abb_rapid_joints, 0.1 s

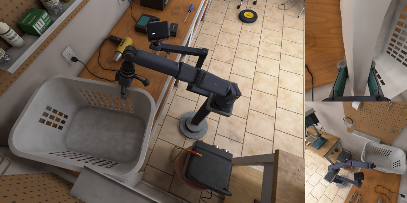R joints 57 48 -42 31 54 95 6, 395 -517 215, 42 -11 -90, 90 20 39, 12. Camera 631 -243 856, -37 -18 -91, -38 92 -3
MoveAbsJ [57.4,48.0,-42.3,30.7,54.4,94.9,5.9], vmax, fine, tool0;
g_MoveTo 12.5;

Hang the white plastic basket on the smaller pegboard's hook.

MoveAbsJ [52.3,41.0,-43.3,46.0,53.7,88.8,2.1], vmax, fine, tool0;
g_MoveTo 0.2;
